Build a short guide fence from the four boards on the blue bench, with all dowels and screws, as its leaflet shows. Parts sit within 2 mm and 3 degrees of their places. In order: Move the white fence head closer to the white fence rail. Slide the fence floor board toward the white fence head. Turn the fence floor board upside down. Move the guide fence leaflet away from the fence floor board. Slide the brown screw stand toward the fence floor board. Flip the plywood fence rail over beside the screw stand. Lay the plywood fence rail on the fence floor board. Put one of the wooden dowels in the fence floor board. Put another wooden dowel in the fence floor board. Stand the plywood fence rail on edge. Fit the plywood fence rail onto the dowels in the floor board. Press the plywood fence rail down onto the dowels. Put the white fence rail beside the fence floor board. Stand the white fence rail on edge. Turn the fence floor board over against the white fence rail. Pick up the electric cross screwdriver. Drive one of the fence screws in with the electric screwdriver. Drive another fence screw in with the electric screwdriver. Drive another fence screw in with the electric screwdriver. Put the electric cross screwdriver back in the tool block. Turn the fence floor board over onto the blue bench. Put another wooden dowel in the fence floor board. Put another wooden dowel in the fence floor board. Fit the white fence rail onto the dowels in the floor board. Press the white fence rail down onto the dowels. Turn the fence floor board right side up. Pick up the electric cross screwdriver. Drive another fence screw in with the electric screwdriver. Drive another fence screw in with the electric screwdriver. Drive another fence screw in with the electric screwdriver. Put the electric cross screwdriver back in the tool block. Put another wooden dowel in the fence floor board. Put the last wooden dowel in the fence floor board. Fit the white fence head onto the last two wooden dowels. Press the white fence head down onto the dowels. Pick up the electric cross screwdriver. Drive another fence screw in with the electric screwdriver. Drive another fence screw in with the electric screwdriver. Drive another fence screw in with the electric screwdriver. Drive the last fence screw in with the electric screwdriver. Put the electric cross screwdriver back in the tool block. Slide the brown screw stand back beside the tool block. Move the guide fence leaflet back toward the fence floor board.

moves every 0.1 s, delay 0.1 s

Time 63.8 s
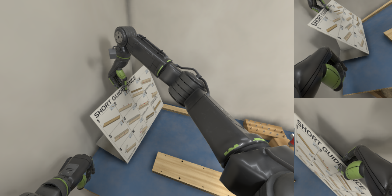C539 R472592377537592486410539519000t517542623i521554625m504551624r488547621l473548608e529560334 L450628303504597526487526404000t521456580i517452624m506456575r490460567l478462560e432634209

hold
R501498499501500500500
hold
Rt503548463r501494497
R500498498
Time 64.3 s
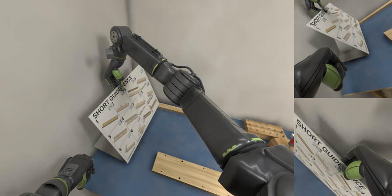C539 R469592377538592489409539515000t516542623i521554625m504551624r488547621l473548608e526559334 L450628303504597526487526404000t521456580i517452624m506456575r490460567l478462560e431634209

hold
R500501498r502496498
R500506499500501499500
R501510499
R500511499500501500500r501494497
